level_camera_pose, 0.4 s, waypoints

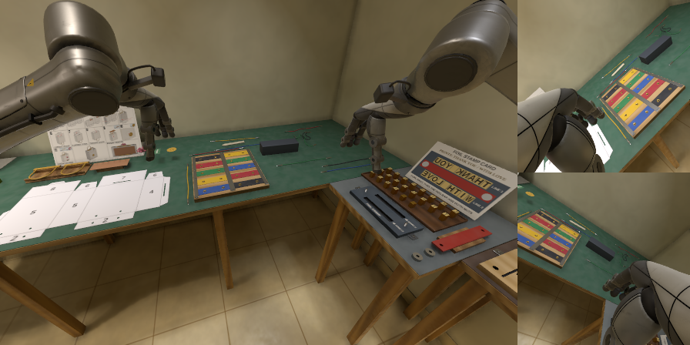R 236 230 407, 0 100 0, -10 0 99, 104, tips 9 -10 133, 25 112 135, 7 113 135, -11 113 131. L -237 216 437, 0 100 0, 10 0 -99, 104, tips 9 10 133, 25 -112 135, 6 -113 135, -11 -113 131. Base. Head -6 35. Camera 577, 0 57 82, 100 0 0
R559558352500600500490500599104t500500500i500500500m500500500r500500500 L441554359500600500510500401104t500500500i500500500m500500500r500500500 B500500500 E500500

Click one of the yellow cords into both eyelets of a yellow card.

L441554359500600500510500401082i493500500m499556474r499555485
